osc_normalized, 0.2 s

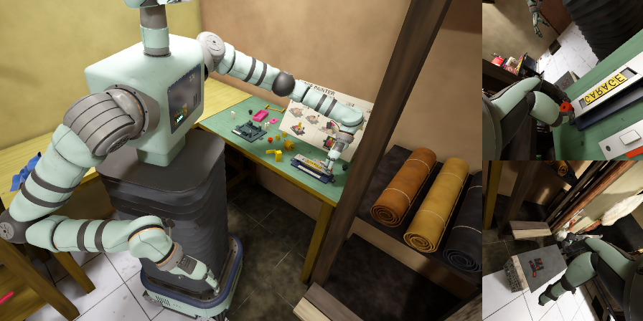R 242 -321 65, 0 0 -100, 100 0 0, 81, tips 13 -10 103, 18 89 104, 3 90 105. L 539 245 55, 0 0 -100, 28 96 0, 14, tips 13 -26 104, 20 -52 105, 6 -54 105. Base. Camera 439 -581 725, -23 73 -64, 95 30 0

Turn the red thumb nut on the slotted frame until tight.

[0.000, 0.000, 0.000, 0.000, 0.000, 0.000, -1.00, 0.000, 0.000, 0.000, 0.000, 0.000, 0.000, 0.000, 0.000, 0.000, 0.000, 0.000, 0.000, 0.000, 0.000, 0.000, 1.00, -0.005, 0.009, 0.007, 0.006, -0.003, 0.006, 0.000, 0.000, 0.000, 0.000, 0.000, 0.000]
